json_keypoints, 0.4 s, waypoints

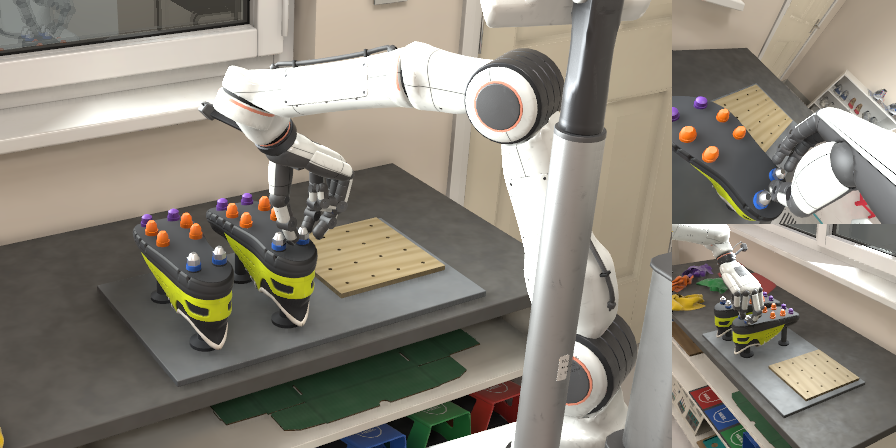R 576 161 183, -1 1 -100, 31 -95 -1, 24, tips 21 45 176, 35 90 178, 8 91 177, -14 58 84, -31 57 77. Base. Camera -889 861 981, 80 -41 -44, -44 -89 4
{"arm": {"points": [576.7, 160.6, 302.7, 568.8, 182.1, 182.9, 582.4, 140.4, 182.6], "thumb": [21.2, 45.5, 175.9], "index": [35.2, 90.3, 177.9], "middle": [8.2, 91.0, 177.4], "ring": [-13.9, 58.2, 84.4], "little": [-30.9, 57.4, 77.0]}, "base": [0.0, 0.0, 0.000]}

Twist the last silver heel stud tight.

{"arm": {"points": [572.8, 160.1, 303.1, 552.0, 171.9, 183.2, 593.0, 150.7, 182.9], "thumb": [21.8, 42.4, 176.1], "index": [34.0, 90.1, 177.9], "middle": [9.1, 90.1, 177.6], "ring": [-13.9, 56.8, 92.3], "little": [-30.1, 55.5, 82.8]}, "base": [0.1, 0.0, 0.000]}
